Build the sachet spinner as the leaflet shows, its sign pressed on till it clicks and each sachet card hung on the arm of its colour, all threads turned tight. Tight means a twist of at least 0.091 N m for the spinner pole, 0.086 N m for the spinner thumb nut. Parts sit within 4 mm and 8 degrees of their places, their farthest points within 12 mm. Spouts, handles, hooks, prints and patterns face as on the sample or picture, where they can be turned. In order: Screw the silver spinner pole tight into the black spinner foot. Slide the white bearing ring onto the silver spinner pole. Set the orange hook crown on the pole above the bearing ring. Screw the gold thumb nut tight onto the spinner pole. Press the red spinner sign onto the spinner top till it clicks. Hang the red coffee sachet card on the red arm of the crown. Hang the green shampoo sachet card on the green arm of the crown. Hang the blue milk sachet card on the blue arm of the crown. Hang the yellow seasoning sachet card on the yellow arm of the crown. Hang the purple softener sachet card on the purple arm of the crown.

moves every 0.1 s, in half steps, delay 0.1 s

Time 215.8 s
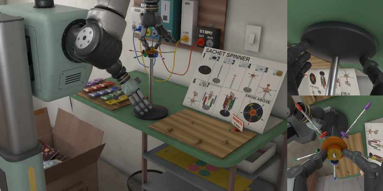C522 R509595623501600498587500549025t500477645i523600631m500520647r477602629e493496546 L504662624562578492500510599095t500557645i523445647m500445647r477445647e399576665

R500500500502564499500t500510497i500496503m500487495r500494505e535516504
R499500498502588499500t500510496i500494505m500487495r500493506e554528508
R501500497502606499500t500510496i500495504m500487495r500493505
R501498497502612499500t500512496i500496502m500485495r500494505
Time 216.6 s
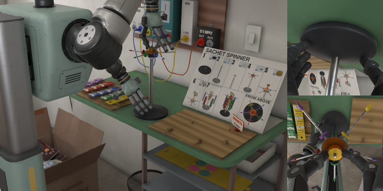C522 R509595623501600499563498422021t500479644i523589639m500518646r477588640e509505547 L504662624562578492500511599095t500557644i523444647m500445647r477445647e399576665

R499500498502614499500t500510497i500495503m500486495r500494503 Li500501500
R499500498502612499500i500496502m500487496r500496502e512520509 Lt500500501i500501500
R499500498502612499500t500509497m500488496r500497502e504512507
R499500498502614499500t500508497i500497501m500489496r500496502e502510508
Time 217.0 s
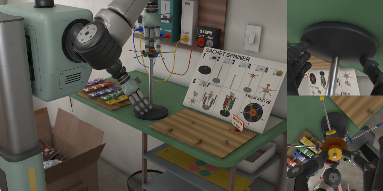C522 R509595623501600498482499402021t500479645i523584643m500518646r477583643e512509548 L504662624562578492500510599095t500557645i523445646m500445647r477445647e399576665

R499500498502612499500i500497501m500490497r500497501e501506506
R499500498502614499500t500507498i500497501r500499500e499504505
R499500498502614499500i500496501r500499500e496500505
R499500498502614499500r500498501e498502504
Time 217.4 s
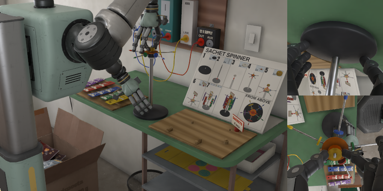C522 R509595623501600498413500450021t500479645i523580644m500518646r477580644e512509549 L504662624562578492500510599095t500557645i523445646m500445647r477445647e399576665

R500500500503612498500e500504504
R500500500503612498500e498502504
R499500498502614499500m500491498e496500505
R499500498502614499500t500507498e499504505
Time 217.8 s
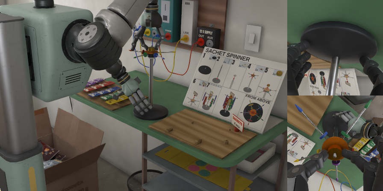C522 R509595623501600498405502532022t500479645i523577645m500518646r477578645e512509549 L504662624562578492500510599095t500558645i523445646m500445647r477445647e399576665

R502500499502614499500m500492498e499502505
R502500499502614499500t500506498i500501500m500493498e498500504 Lt500499500
R502500499501612497500i500502500m500494498r500501499e500504504
R502500499502612496500t500505498i500503499m500495498r500503498e500506504
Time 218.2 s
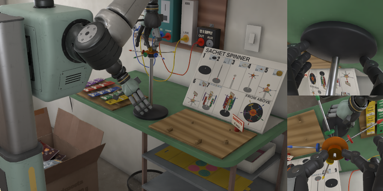C522 R509595623501600498463502593022t500479645i523578645m500518646r477578645e512509549 L504662624562578492500510599095t500557645i523445646m500445647r477445647e399576665

R502500499503612498500i500504498r500504498e498502501
R501500497502612499500t500506498i500504498r500505498e502506503
R501500497502606499500t500508498i500502499m500492498r500502499e506510506
R500500500502584499500t500510497i500499501m500488496r500498501e502504503
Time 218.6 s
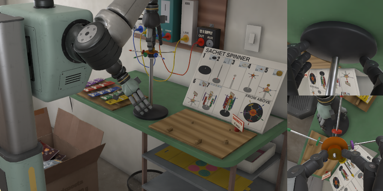C522 R509595623501600498546501589022t500478645i523582643m500519646r477583643e513510549 L504662624562578492500510599095t500557645i523445646m500445647r477445647e399576665

R501500497502558499500i500497502r500496502
R501500497502530499500
Rt500509497i500497501m500490497r500497501
Rt500508497
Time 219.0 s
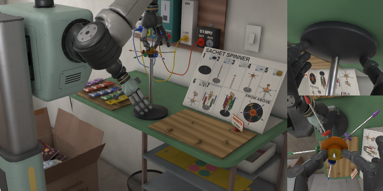C522 R509595623502600498575500567021t500479645i523580644m500518646r477579644e513511549 L504662624562578492500510599095t500557645i523445646m500445647r477445647e399576665

Rm500491497
R500500500500498500500t500505498m500494498
R500500500500494500500t500501500m500498500r500501500 Lt500500501
R500500500498486501500t500499500i500501500m500501500
R499500498498468501500
